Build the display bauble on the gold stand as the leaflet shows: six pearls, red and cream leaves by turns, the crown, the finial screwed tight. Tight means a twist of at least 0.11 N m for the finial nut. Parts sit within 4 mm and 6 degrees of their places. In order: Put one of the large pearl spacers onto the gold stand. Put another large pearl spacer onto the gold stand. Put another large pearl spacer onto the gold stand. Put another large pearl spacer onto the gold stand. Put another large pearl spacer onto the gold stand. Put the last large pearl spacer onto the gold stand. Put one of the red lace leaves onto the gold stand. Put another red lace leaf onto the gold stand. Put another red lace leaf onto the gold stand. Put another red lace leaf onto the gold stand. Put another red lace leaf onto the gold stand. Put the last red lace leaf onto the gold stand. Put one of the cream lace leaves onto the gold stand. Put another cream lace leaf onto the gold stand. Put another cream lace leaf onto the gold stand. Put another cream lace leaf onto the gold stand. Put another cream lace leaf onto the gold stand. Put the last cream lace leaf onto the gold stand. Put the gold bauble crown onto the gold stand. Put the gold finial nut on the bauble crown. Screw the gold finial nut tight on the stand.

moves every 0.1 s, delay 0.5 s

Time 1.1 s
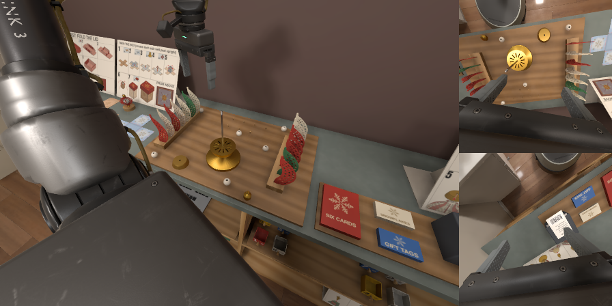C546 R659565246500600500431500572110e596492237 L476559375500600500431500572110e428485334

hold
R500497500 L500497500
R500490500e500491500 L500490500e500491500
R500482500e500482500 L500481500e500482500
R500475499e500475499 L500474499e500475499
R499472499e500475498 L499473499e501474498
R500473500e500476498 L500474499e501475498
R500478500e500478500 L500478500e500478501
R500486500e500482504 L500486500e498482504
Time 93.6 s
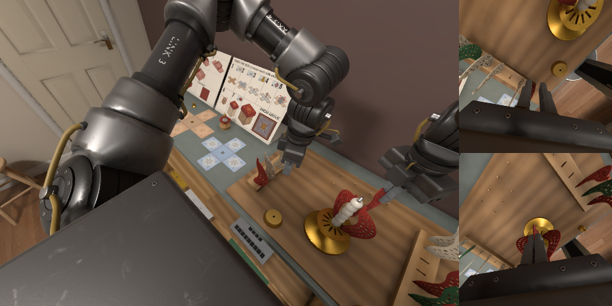C546 R592600301500600500520499402001e606509244 L541609332500600500452500412016e492508353

hold
hold
hold
hold
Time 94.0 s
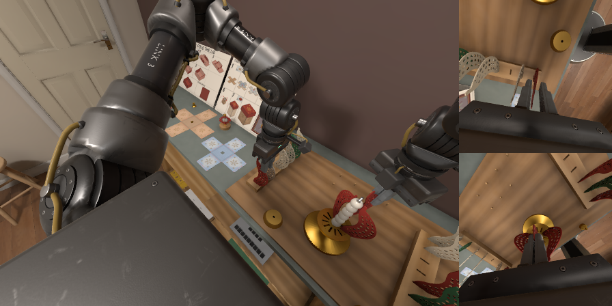C547 R590602301500600500520500402001e606510245 L529614337500600500426500432016e480513359

hold
R500506500 L500510500
R499512500 L500519500
R499517501 L500525500
R500516501 L500522500
R500511500 L499514500
hold
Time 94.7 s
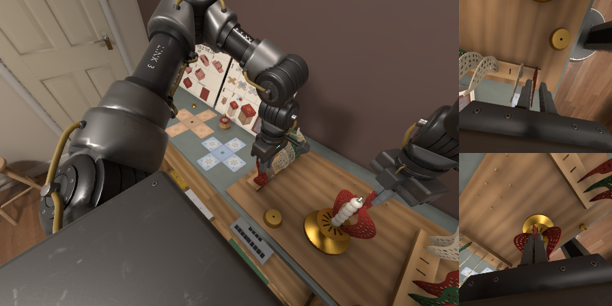C546 R590602301500600500520500402001e606510245 L528614337500600500426500433016e480514360

hold
hold
hold
R500507500
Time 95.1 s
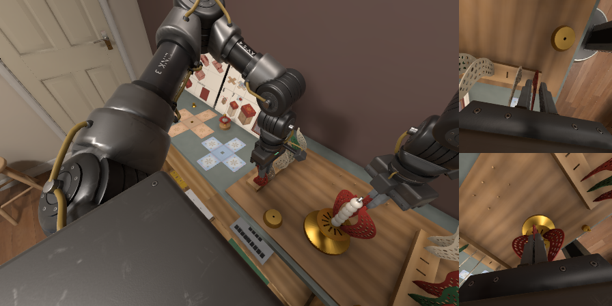C547 R589607301500600500520500402001e607514246 L528622337500600499426499433016e483520362

R500514500
R500513500
hold
hold
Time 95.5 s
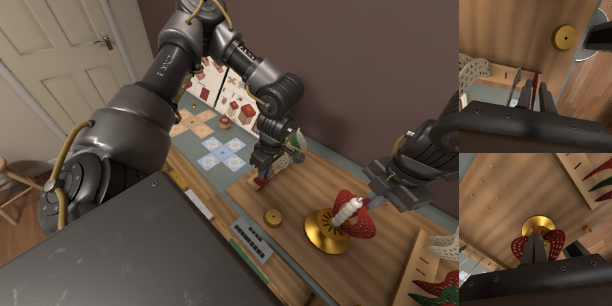C546 R589608301500600500520500402001e608515247 L528624337500600500426500433016e483521363

R500501499501500500515 L500500500500500500484
hold
hold
hold
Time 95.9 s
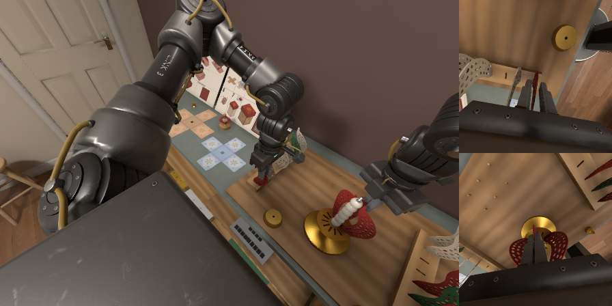C546 R589612301500600500520500402001e608517247 L528624337500600500426500433016e483521362

R500498500 L500498500
R503492501 L500491500
R506484501500498500500e496487496 L501482498
R507475501500491500500 L506475493500494500500
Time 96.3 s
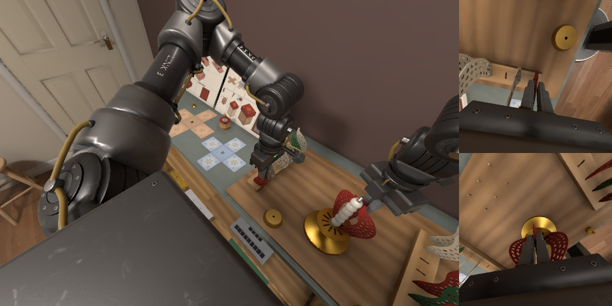C546 R589612301500600500520500402013e609517247 L528624337500600500426500433002e483521362

R507470500500481500500 L513471485501486500500
R507472497500468500500 L523469474500472500500e521476481
R509477492500457500500 L531469467500460500500
R514486482500451500500 L531474469500452500500
